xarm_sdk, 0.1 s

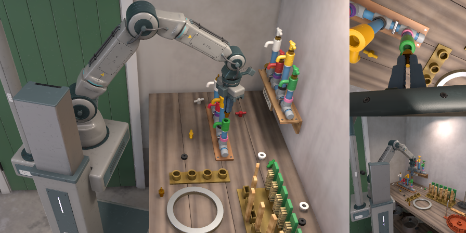R 255 -509 991, 0 -1 -100, -70 -71 1, 6. Base. Camera -893 -564 1898, 75 17 -64, 23 -97 1
arm.set_servo_cartesian([255.5, -508.8, 990.6, 179.6, -0.2, -44.5])
arm.set_gripper_position(47)
base.move(0.0, 0.0, 0.0)

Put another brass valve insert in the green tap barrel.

arm.set_servo_cartesian([256.4, -508.6, 982.5, 179.6, -0.2, -44.5])
arm.set_gripper_position(0)
